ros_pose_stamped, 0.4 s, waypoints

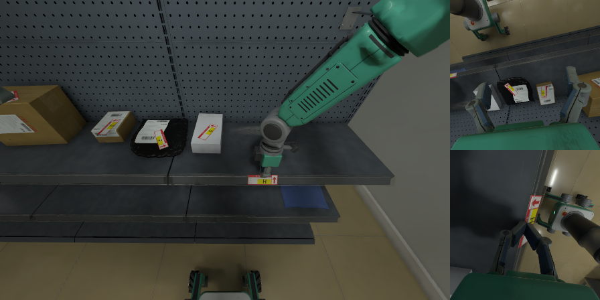R 455 -139 2, 0 0 -100, -100 1 0, 0. L 363 431 333, 0 0 -100, 0 100 0, 116. Base. Head 0 45. Camera 124 1 459, 70 0 -71, 0 -100 0
right_pose: {position: {x: 0.4549, y: -0.1387, z: 0.0023}, orientation: {x: 0.704, y: -0.710, z: 0.001, w: 0.002}}
right_gripper: {position: 0.0000}
left_pose: {position: {x: 0.3634, y: 0.4314, z: 0.3327}, orientation: {x: 0.000, y: -1.000, z: 0.001, w: 0.001}}
left_gripper: {position: 0.1160}
base: {forward: 0.0000, left: 0.0000, turn_left: 0.000}
head: {pan: -0.001, tilt: 0.786}

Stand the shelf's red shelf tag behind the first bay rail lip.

right_pose: {position: {x: 0.4448, y: -0.1529, z: 0.0525}, orientation: {x: 0.703, y: -0.709, z: -0.041, w: 0.046}}
right_gripper: {position: 0.0230}
left_pose: {position: {x: 0.3628, y: 0.4307, z: 0.3333}, orientation: {x: 0.000, y: -1.000, z: 0.001, w: 0.000}}
base: {forward: 0.0001, left: -0.0001, turn_left: 0.000}
head: {pan: 0.003, tilt: 0.784}
